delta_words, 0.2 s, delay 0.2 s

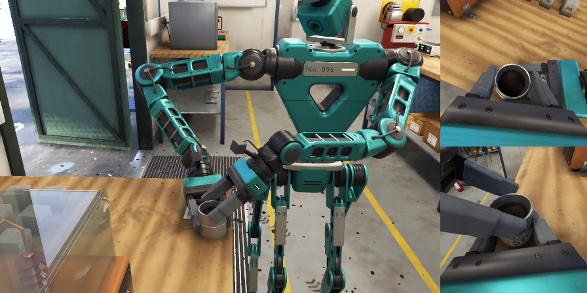R -13 483 677, 24 36 -90, -97 0 -25, 61. L -14 440 675, -77 61 -20, -25 0 97, 63. Camera 509, 0 40 92, 100 -1 0

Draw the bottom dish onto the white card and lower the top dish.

R down 3 away 1 tipaway 0 close 8 L left 1 up 4 away 1 tipaway 0 close 10
